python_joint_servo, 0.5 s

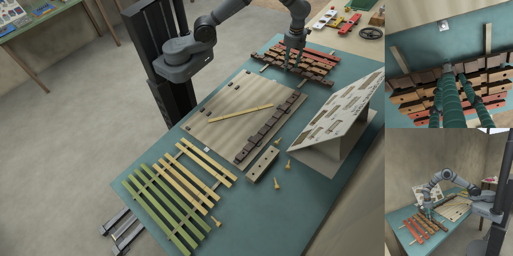R joints -55 11 49 87 -14 52 91, 459 423 26, -1 0 -100, -88 -48 1, 53. Torso joints 758. Base. Camera 898 -564 869, -53 33 -78, 70 69 -18
arm.servo_j([-0.958, 0.197, 0.857, 1.512, -0.237, 0.908, 1.593])
arm.gripper.move(0.053)
torso.move(0.758)
base.move(0.000, 0.000, 0.000)

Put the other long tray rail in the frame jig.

arm.servo_j([-0.959, 0.198, 0.868, 1.513, -0.233, 0.893, 1.598])
